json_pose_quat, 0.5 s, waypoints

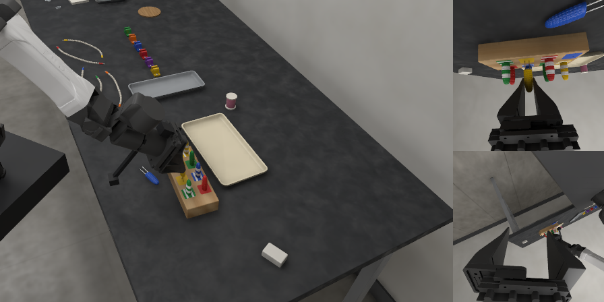R 251 -87 129, 21 69 -69, -57 66 49, 75. L 445 496 83, 57 57 -59, -71 71 0, 17. Camera 750 -98 780, -22 69 -69, 92 38 8
{"right": {"position": [0.251, -0.087, 0.129], "rotation": [0.210, -0.245, 0.887, 0.332], "gripper": 0.075}, "left": {"position": [0.445, 0.496, 0.083], "rotation": [0.420, -0.342, 0.822, 0.174], "gripper": 0.017}}

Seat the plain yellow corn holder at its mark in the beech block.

{"right": {"rotation": [0.210, -0.245, 0.886, 0.332]}, "left": {"position": [0.444, 0.495, 0.070], "rotation": [0.428, -0.342, 0.819, 0.173], "gripper": 0.013}}
